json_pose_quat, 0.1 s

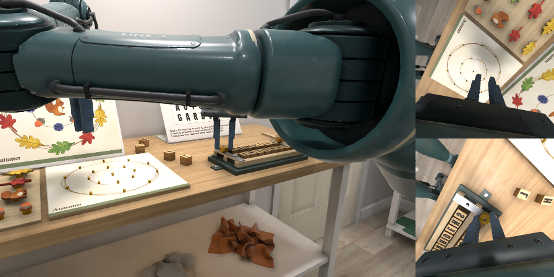R 415 107 51, 0 0 -100, 64 77 0, 23. L 461 423 119, -1 -2 -100, 91 42 -2, 18. Base. Camera -133 480 234, 83 -49 -25, -51 -86 2
{"right": {"position": [0.415, 0.107, 0.051], "rotation": [0.002, -0.342, -0.940, 0.001], "gripper": 0.023}, "left": {"position": [0.461, 0.423, 0.119], "rotation": [0.001, 0.537, 0.844, -0.012], "gripper": 0.018}, "base": [0.000, 0.000, 0.000]}

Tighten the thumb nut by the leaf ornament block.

{"right": {"rotation": [0.002, -0.321, -0.947, 0.001], "gripper": 0.000}}
